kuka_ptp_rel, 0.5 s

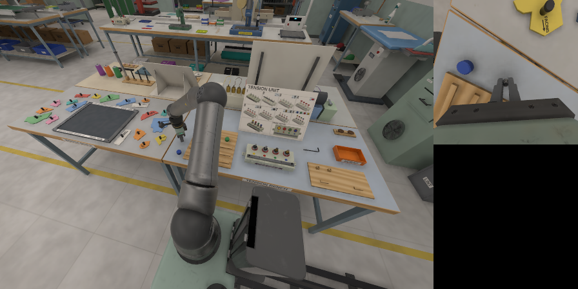R joints 89 57 44 93 131 -50 118, 328 -488 28, 1 0 -100, 60 -80 1, 11. Torso joints 509. Base. Camera -48 75 736, 16 -62 -77, -97 -25 0

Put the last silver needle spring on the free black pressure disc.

PTP_REL {A1 10.82, A2 -8.46, A3 0.59, A4 7.66, A5 5.08, A6 1.04, A7 6.98}
GRIP(7.2)
